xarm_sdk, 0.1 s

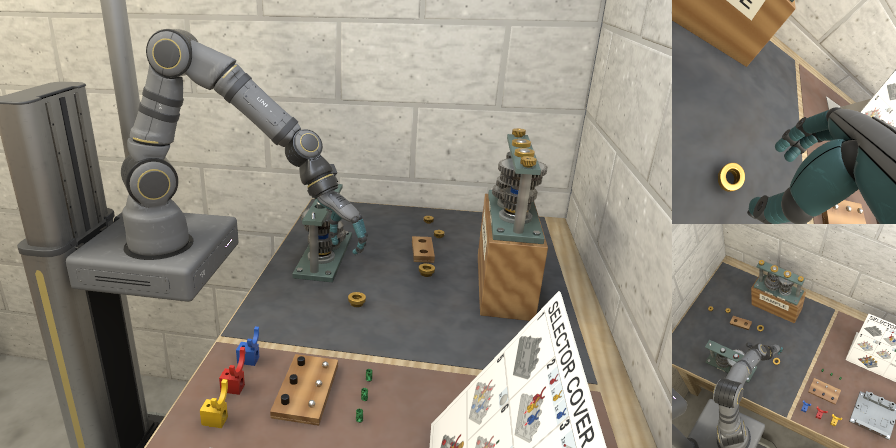R 482 8 956, -1 -1 -100, 88 -48 0, 47, tips 13 9 105, 20 69 105, 5 69 105. Base. Camera 669 -1031 1478, -18 89 -41, 98 20 0
arm.set_servo_cartesian([482.5, 8.0, 955.8, -179.8, 0.4, 61.5])
arm.set_gripper_position(499)
arm.move_thumb(12.7, 9.4, 104.5)
arm.move_index(19.6, 69.4, 105.1)
arm.move_middle(5.1, 69.4, 105.0)
base.move(0.0, 0.0, 0.0)

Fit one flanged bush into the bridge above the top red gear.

arm.set_servo_cartesian([491.8, -13.0, 906.5, -180.2, 0.1, 54.5])
arm.move_thumb(12.8, 9.5, 104.5)
arm.move_index(19.6, 68.7, 105.1)
arm.move_middle(5.2, 68.8, 105.3)
